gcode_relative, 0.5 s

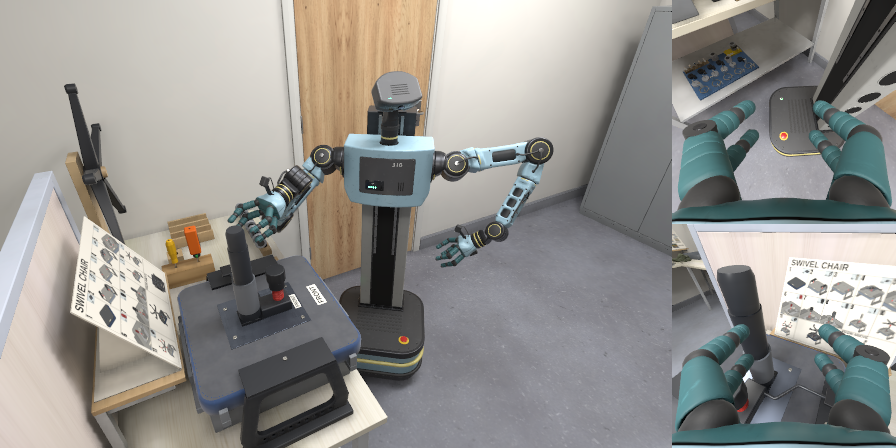R 580 -348 1090, 85 -45 -29, -47 -88 0, 72, tips 19 -44 131, 19 44 131, -19 44 131, -19 -44 131. L 146 230 748, -5 -80 -60, -100 7 0, 59, tips 19 38 131, 19 -37 131, -19 -37 131, -19 37 131. Base. Camera 1390 50 1635, -84 -16 -52, -17 98 -2

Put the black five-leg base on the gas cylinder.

T1 G91 G1 X-7.9 Y-11.1 Z-1.1 A0.1 B-0.2 C-0.2 S72.1
T2 G91 G1 X0.0 Y0.0 Z0.0 A0.0 B0.0 C0.0 S60.1
